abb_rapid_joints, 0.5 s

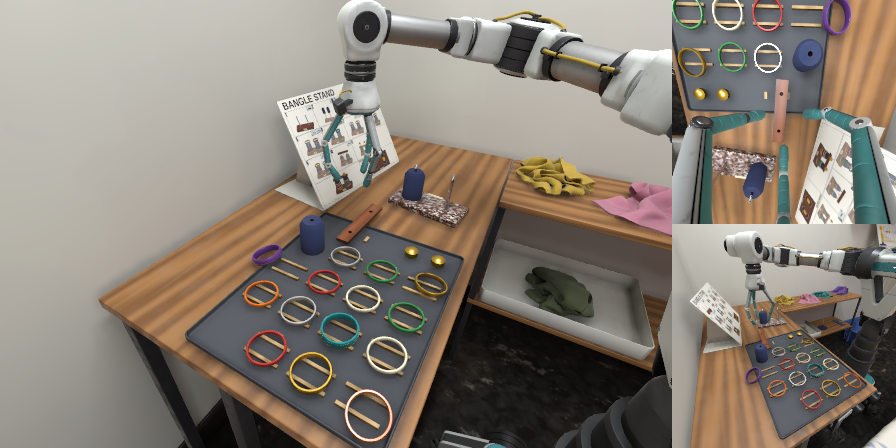R joints 103 49 -88 89 -87 97 -112, 583 -219 152, -1 0 -100, 89 -46 0, 65, tips 0 -39 199, 34 19 199, -34 19 199. Torso joints 250. Camera 270 389 485, 42 -71 -56, -85 -52 1
MoveAbsJ [103.0,48.5,-87.8,89.0,-86.7,96.9,-111.8], vmax, fine, tool0;
g_MoveTo 65.4;
Set_thumb [0.0,-39.2,198.8];
Set_index [34.2,19.4,199.2];
Set_middle [-33.7,19.2,199.2];
Set_torso [250.2];

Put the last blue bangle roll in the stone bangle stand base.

MoveAbsJ [100.9,32.6,-87.7,79.0,-88.2,94.8,-106.1], vmax, fine, tool0;
g_MoveTo 65.6;
Set_thumb [0.0,-38.6,198.8];
Set_index [34.4,19.6,199.2];
Set_middle [-33.8,19.7,199.2];
